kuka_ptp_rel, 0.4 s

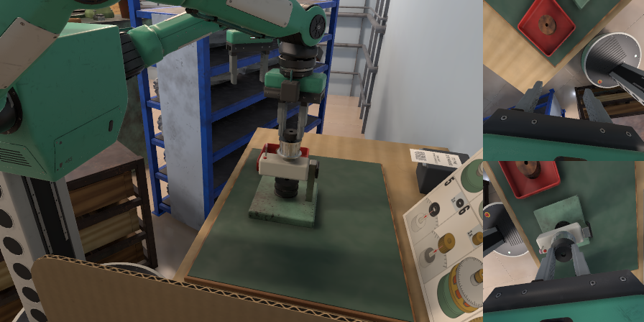R joints 128 2 -125 78 -44 71 152, 606 49 192, 0 1 -100, 100 -10 0, 28. L joints 117 59 -92 121 113 -101 11, 449 272 234, -1 0 -100, -79 -61 1, 72. Torso joints 556. Camera 699 -624 476, -25 85 -47, 96 29 1

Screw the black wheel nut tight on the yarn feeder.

R: PTP_REL {A1 0.15, A2 0.16, A3 0.00, A4 0.41, A5 -0.25, A6 -0.50, A7 0.25}
R: GRIP(38.3)
L: PTP_REL {A1 0.02, A2 0.01, A3 0.01, A4 0.05, A5 0.01, A6 0.00, A7 0.04}
